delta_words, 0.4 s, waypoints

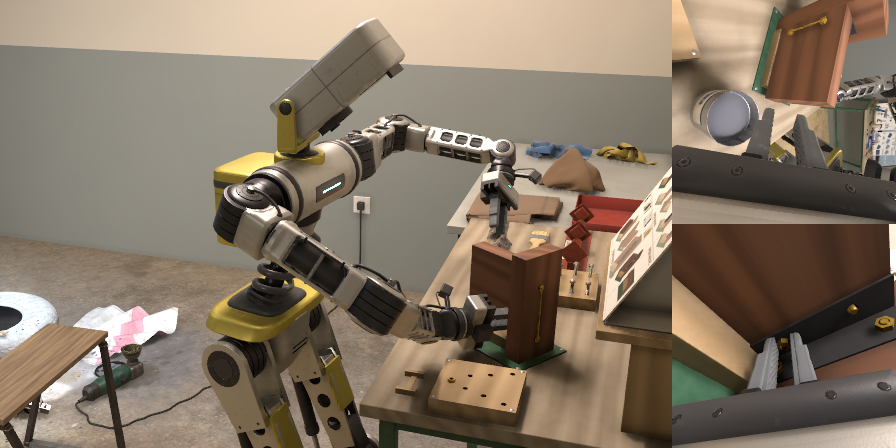R 374 777 1593, 93 8 36, 18 -95 -25, 16. L 378 660 1848, -17 64 -75, -57 -68 -45, 24. Base. Camera 1667, 0 33 94, 100 0 0

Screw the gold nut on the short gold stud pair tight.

R right 1 near 1 tipaway 4 tipleft 3 close 6 L right 0 B500500500
